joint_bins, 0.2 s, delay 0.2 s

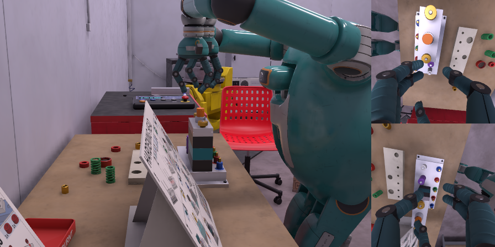R joints 91 43 -51 112 100 -109 -109, 364 -65 263, 0 0 -100, -95 -31 0, 34, tips 0 -26 145, 12 25 147, -12 25 147. L joints 109 45 -75 101 -72 91 89, 400 37 260, -1 0 -100, 99 17 -1, 33, tips 0 26 145, 12 -25 146, -12 -25 147. Torso joints 485. Base. Camera 408 1176 414, 1 -97 -22, -100 -1 1

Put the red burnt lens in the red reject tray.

128 128 128 128 128 128 127 69 128 128 128 128 128 128 128 128 128 128 128 128 127 128 128 128 68 128 128 128 128 128 128 128 128 128 128 126 144 102
